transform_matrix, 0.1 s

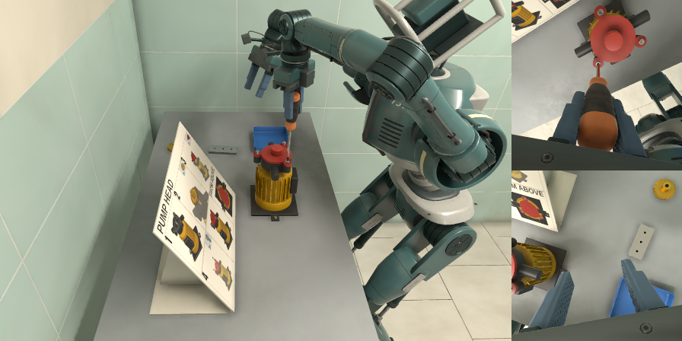R 404 -286 279, 39 15 -91, 35 -94 0, 56. L 359 -25 338, -3 4 -100, -77 -63 0, 29. Base. Camera 644 824 808, -18 -78 -59, -98 20 3
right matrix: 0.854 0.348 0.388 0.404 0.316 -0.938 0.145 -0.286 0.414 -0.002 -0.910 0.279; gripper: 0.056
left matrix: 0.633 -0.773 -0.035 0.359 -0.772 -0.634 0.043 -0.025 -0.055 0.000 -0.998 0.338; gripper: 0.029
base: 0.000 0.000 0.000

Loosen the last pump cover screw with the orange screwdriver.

right matrix: 0.854 0.347 0.387 0.404 0.316 -0.938 0.144 -0.286 0.413 -0.001 -0.911 0.279
left matrix: 0.939 -0.337 -0.065 0.358 -0.336 -0.942 0.017 -0.025 -0.067 0.006 -0.998 0.336; gripper: 0.000
